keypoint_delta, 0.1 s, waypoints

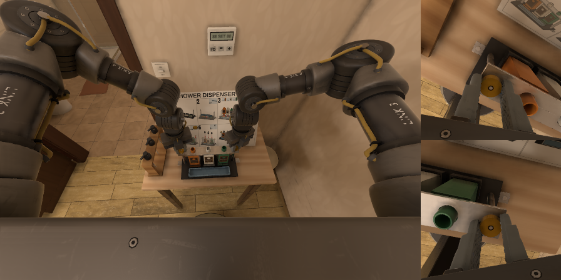R 114 556 333, 0 100 0, 88 0 48, 24. L -130 556 319, 0 100 0, 94 0 34, 24. Base. Head 0 56. Camera 1495, 0 83 56, 100 0 0

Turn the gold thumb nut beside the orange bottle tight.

R500499500492501496505501505 L500500500507500503493500497 B500500500 E500499
